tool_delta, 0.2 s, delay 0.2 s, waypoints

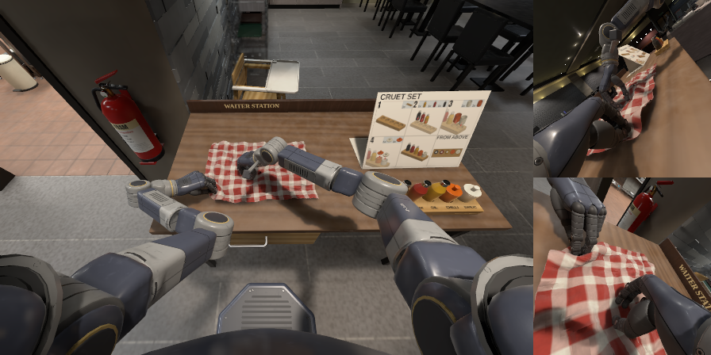R -76 637 465, 0 100 0, -79 0 62, 20, tips 15 29 125, 24 64 126, 6 64 125, -10 40 66, -21 39 60. L -209 635 387, 42 88 24, -76 48 -43, 0, tips 15 -49 123, 23 -52 126, 5 -51 125, -10 -43 56, -22 -42 51. Base. Head 0 54. Camera 1452, 0 81 58, 100 0 0

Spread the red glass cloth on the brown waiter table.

R500499501500500500499t501500500i500500500m500500500r500500501l500499499 L502508499t504474486i496516492m500513492r500500500l500500500 B501500500
